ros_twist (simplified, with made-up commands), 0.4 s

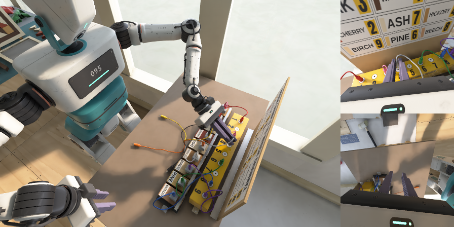R 400 -297 171, 7 25 -96, -97 26 0, 33. L 660 143 120, 85 -16 -51, -18 -98 0, 12. Base. Camera 655 -271 788, -35 49 -80, 84 53 -4

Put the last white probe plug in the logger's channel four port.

right_twist: {linear: {x: 0.000, y: 0.000, z: 0.000}, angular: {x: 0.00, y: 0.00, z: 0.00}}
right_gripper: {position: 0.033}
left_twist: {linear: {x: 0.001, y: 0.004, z: -0.044}, angular: {x: 0.00, y: 0.00, z: 0.00}}
left_gripper: {position: 0.000}
cmd_vel: {linear: {x: 0.000, y: 0.000}, angular: {z: 0.000}}
